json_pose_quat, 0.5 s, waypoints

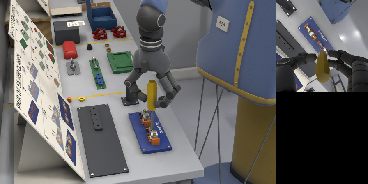R 580 79 135, -1 0 -100, -44 90 0, 29, tips 0 -27 158, 15 25 160, -15 25 160. Base. Camera 1287 977 813, -52 -70 -49, -80 60 -2
{"arm": {"position": [0.580, 0.079, 0.135], "rotation": [0.004, 0.223, -0.975, -0.001], "gripper": 0.029, "thumb": [0.000, -0.027, 0.158], "index": [0.015, 0.025, 0.160], "middle": [-0.015, 0.025, 0.160]}, "base": [0.000, 0.000, 0.000]}

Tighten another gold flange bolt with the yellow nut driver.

{"arm": {"position": [0.582, 0.081, 0.136], "rotation": [0.000, 0.648, -0.762, -0.002], "index": [0.015, 0.026, 0.160]}}
